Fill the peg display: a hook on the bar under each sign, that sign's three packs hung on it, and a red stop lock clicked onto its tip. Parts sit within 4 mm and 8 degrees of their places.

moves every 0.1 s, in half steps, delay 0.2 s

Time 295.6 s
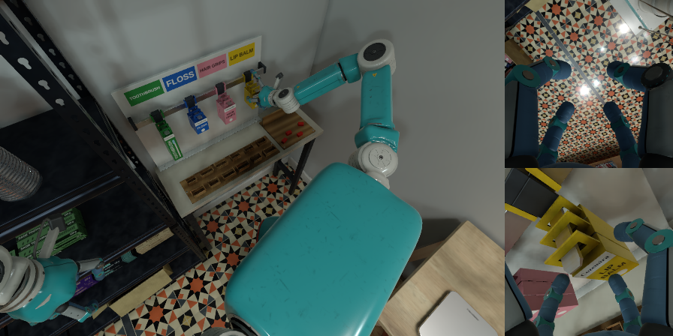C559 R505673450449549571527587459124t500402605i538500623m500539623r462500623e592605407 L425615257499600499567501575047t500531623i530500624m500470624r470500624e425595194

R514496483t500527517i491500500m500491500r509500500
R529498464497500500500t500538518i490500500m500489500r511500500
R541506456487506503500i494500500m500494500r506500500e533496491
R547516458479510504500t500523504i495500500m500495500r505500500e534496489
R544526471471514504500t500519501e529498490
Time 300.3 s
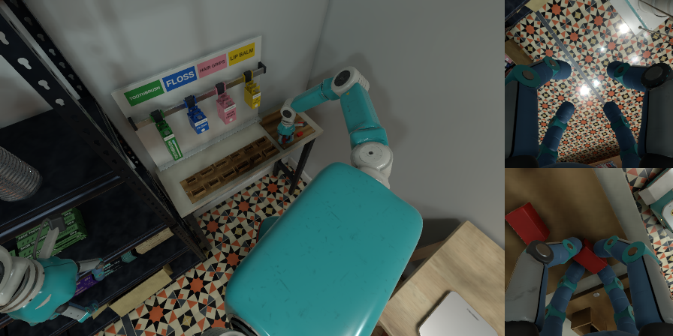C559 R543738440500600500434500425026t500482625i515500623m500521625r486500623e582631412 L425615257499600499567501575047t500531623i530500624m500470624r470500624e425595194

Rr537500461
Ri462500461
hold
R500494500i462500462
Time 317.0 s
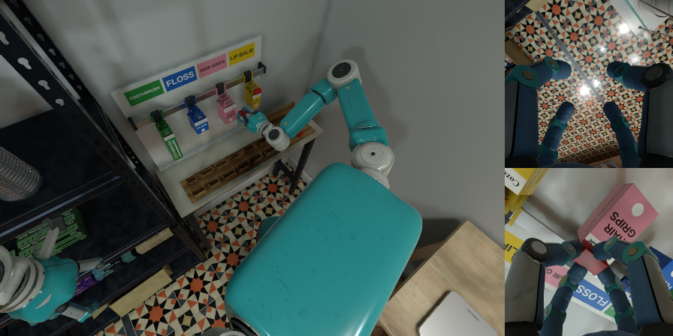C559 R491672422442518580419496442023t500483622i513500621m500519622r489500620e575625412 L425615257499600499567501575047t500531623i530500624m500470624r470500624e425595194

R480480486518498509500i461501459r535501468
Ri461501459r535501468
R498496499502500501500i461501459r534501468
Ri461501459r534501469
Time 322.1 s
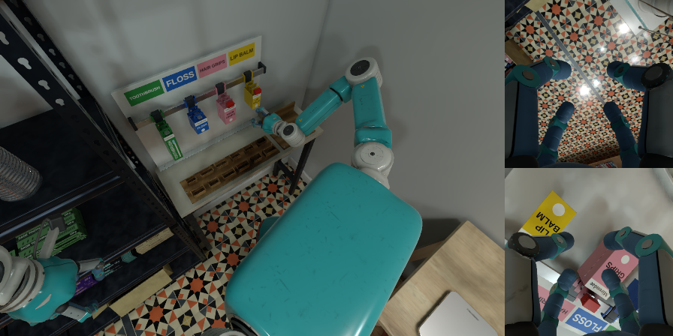C559 R510685427447541575418500442042t500473623i527500623m500528623r473500623e590622411 L425615257499600499567501575047t500531623i530500624m500470624r470500624e425595194

R565548527470500476500
R561548529470500476500
R562548532470498476500
R562548535469498475500e512478492
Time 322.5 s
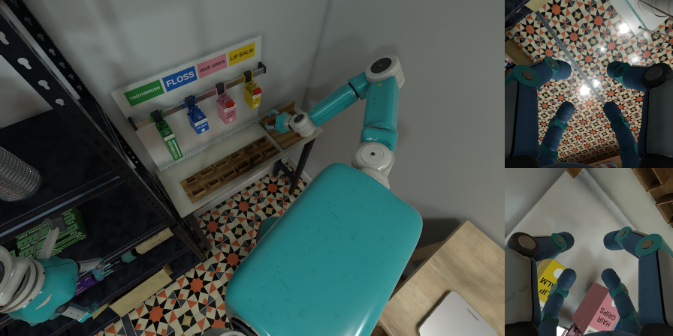C559 R525697432456565562419501442042t500473623i527500623m500528623r473500623e603617407 L425615257499600499567501575047t500531623i530500624m500470624r470500624e425595194

R563548536469498475500
R563548536470498476500
R568550534469498478500e499506502
R568548534469498478500e496516505
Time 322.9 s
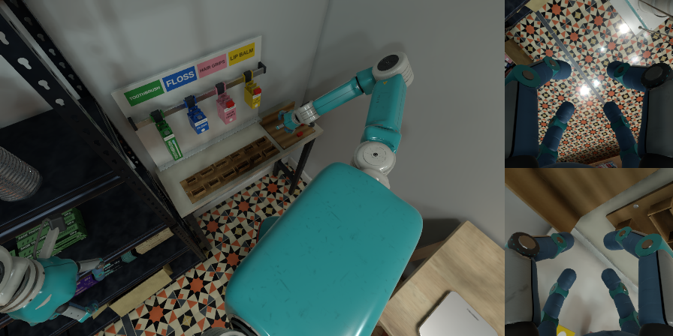C559 R539708439469584545420502440042t500473623i527500623m500528623r473500623e607613405 L425615257499600499567501575047t500531623i530500624m500470624r470500624e425595194

R569548533468498476500e491522508
R564548529468498476500e480526512
R559548525469496478500
R551546523471496479500
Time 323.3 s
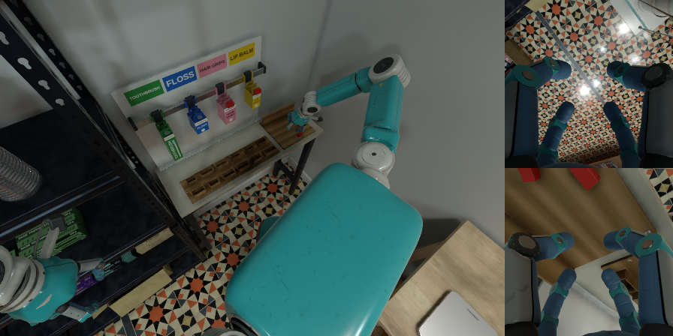C559 R556721448486597521421502439042t500473623i527500623m500528623r473500623e604618407 L425615257499600499567501575047t500531623i530500624m500470624r470500624e425595194

R536540516473498483500
R521532506477498487500
R509516502489498491500
R503504500
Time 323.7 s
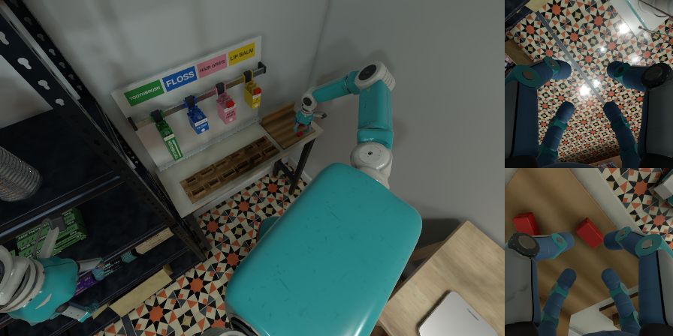C559 R564730451497600503422500437042t500473623i527500623m500528623r473500623e599624409 L425615258499600499567501575047t500531623i530500624m500470624r470500624e425595194

R501498498500500500500
hold
hold
R500506500500506500500
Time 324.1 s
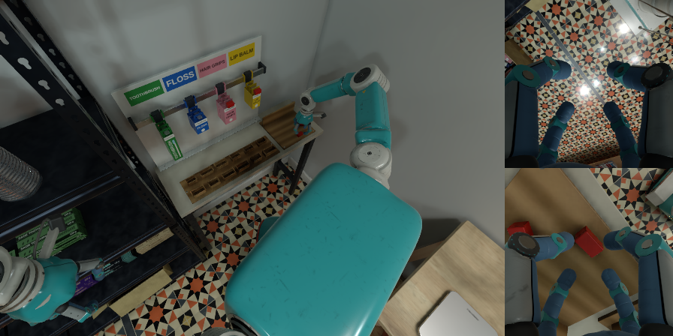C559 R565731451500600500423500437042t500473623i527500623m500528623r473500623e597627410 L425615257499600499567501575047t500531623i530500624m500470624r470500624e425595194

R501514498500512500500
R501520498500512500500
R500520500500508500500
R498520499
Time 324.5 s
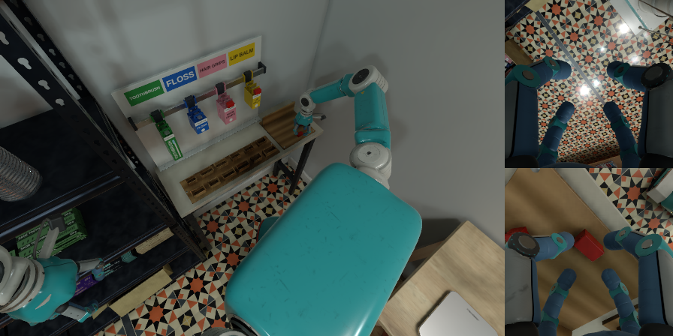C559 R565734451500600500419500441042t500473623i527500623m500528623r473500623e596629410 L425615257499600499567501575047t500531623i530500624m500470624r470500624e425595194

R501516498
R501508498
hold
hold
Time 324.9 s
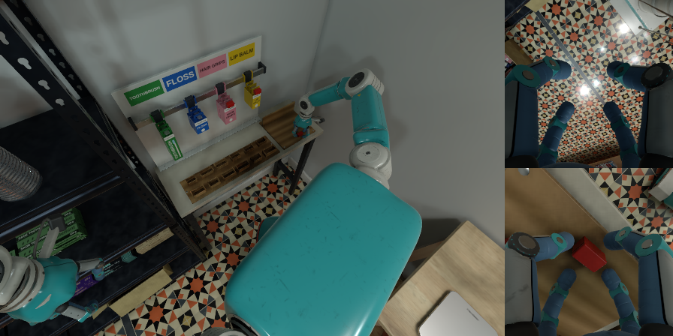C559 R565738451500600500418500443042t500473623i527500623m500528623r473500623e594632411 L425615258499600499567501575047t500531623i530500624m500470624r470500624e425595194

hold
Rt500507500i492500500m500492500r507500500
Rt500511500i489500500m500489500r511500500
Rt500511500i489500500m500488500r511500500
Rt500511500i489500500m500488500r512500500
Rt500507496i490500495m500488494r509500495
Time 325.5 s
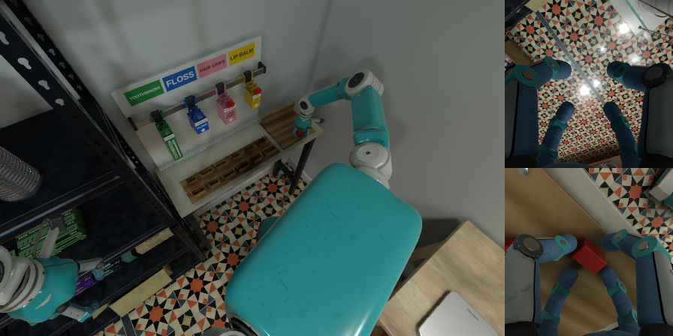C559 R565738451500600500418500443028t500480623i520500623m500521623r479500623e594632411 L425615257499600499567501575047t500531623i530500624m500470624r470500624e425595194

Rt500521485i472500479m500467476r527500480
Rt500533471i462500459m500455453r536500461
Rt500535469i461500457m500455450r537500460
Rr536500463
